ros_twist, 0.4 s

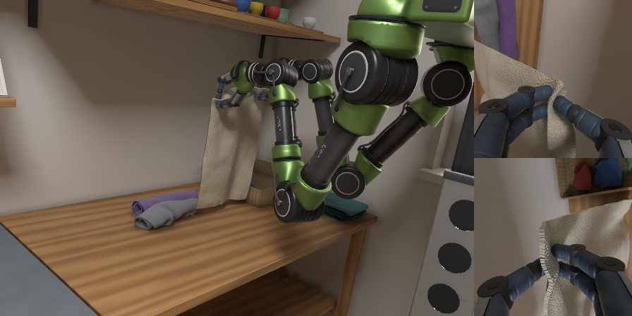R 619 -88 416, 73 0 -69, -68 6 -73, 0, tips 0 -5 142, 12 6 144, -12 6 144. L 619 94 393, 73 -1 -68, 68 5 73, 0, tips 0 8 142, 12 -9 145, -12 -10 145. Base. Camera -292 1039 533, 63 -74 -23, -73 -67 13

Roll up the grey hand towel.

right_twist: {linear: {x: 0.084, y: 0.014, z: -0.053}, angular: {x: -0.02, y: 0.07, z: 0.02}}
right_gripper: {position: 0.000}
right_thumb: {thumb_x: 0.000, thumb_y: 0.000, thumb_z: 0.000}
right_index: {index_x: 0.000, index_y: 0.000, index_z: 0.000}
right_middle: {middle_x: 0.000, middle_y: 0.000, middle_z: 0.000}
left_twist: {linear: {x: 0.081, y: 0.014, z: -0.054}, angular: {x: 0.01, y: 0.10, z: 0.03}}
left_gripper: {position: 0.000}
left_thumb: {thumb_x: 0.000, thumb_y: 0.000, thumb_z: 0.000}
left_index: {index_x: 0.000, index_y: 0.000, index_z: 0.000}
left_middle: {middle_x: 0.000, middle_y: 0.000, middle_z: 0.000}
cmd_vel: {linear: {x: 0.000, y: 0.000}, angular: {z: 0.000}}
